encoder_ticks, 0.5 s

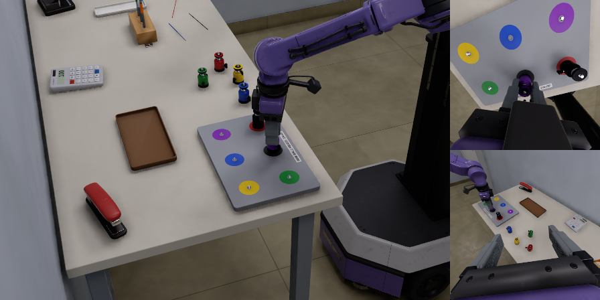R joints 125 76 70 127 87 47 -18, 510 -160 310, 58 59 -55, 79 -59 19, 94. L joints -66 145 -138 81 98 73 161, 581 268 61, 0 0 -100, -48 -88 0, 27. Torso joints 768. Camera 982 1301 946, -20 -74 -64, -95 30 -5
3470,2915,2845,3495,3032,2582,1839,94,1295,3697,474,2965,3158,2879,3881,27,768

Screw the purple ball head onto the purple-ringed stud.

3469,2915,2845,3496,3031,2581,1841,94,1331,3614,511,3072,3047,2825,3931,0,769
